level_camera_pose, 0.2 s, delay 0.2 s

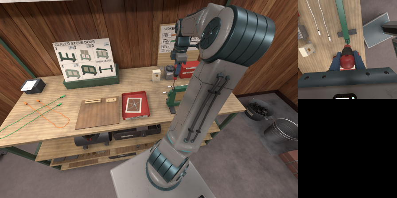R 160 430 579, 1 100 -1, 5 -1 -100, 31. Base. Head -28 50. Camera 778, 0 77 64, 100 0 0
R540608395501600499505499400031 B500500500 E500500

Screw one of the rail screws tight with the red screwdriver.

R540609395500600500446500416022
